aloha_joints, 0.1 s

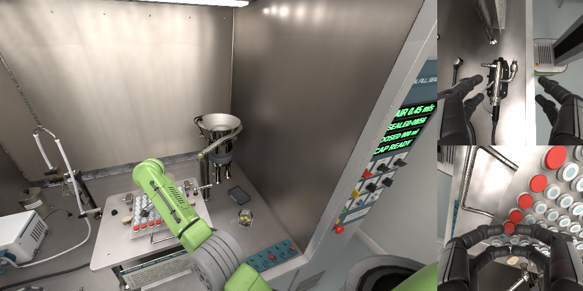R joints -23 24 62 24 40 -139 44, 602 -29 246, 10 -19 -98, 88 47 0, 14, tips 19 -15 130, 18 14 131, -18 9 128, -18 -8 128. L joints 41 12 71 8 80 -143 19, 465 412 155, -1 -50 -87, -100 1 0, 94, tips 19 55 146, 18 -55 147, -18 -55 146, -18 55 146. Torso joints 748. Base. Head -21 31. Camera 118 -30 838, 80 -31 -52, -36 -93 0
[0.723, 0.209, 1.238, 0.145, 1.396, -2.504, 0.337, 0.74, 0.019, 0.055, 0.146, 0.018, -0.055, 0.147, -0.018, -0.055, 0.146, -0.018, 0.055, 0.146, -0.408, 0.422, 1.076, 0.417, 0.703, -2.421, 0.767, 0.11, 0.019, -0.015, 0.130, 0.018, 0.014, 0.131, -0.018, 0.009, 0.128, -0.018, -0.008, 0.128, 0.748, 0.000, 0.000, 0.000, -0.367, 0.540]

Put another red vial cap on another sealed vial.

[0.723, 0.209, 1.237, 0.145, 1.396, -2.504, 0.337, 0.75, 0.019, 0.055, 0.146, 0.018, -0.055, 0.147, -0.018, -0.056, 0.147, -0.018, 0.055, 0.146, -0.401, 0.419, 1.072, 0.423, 0.698, -2.413, 0.756, 0.00, 0.019, -0.012, 0.129, 0.018, 0.008, 0.128, -0.018, 0.009, 0.128, -0.018, -0.008, 0.128, 0.748, 0.000, 0.000, 0.000, -0.365, 0.541]
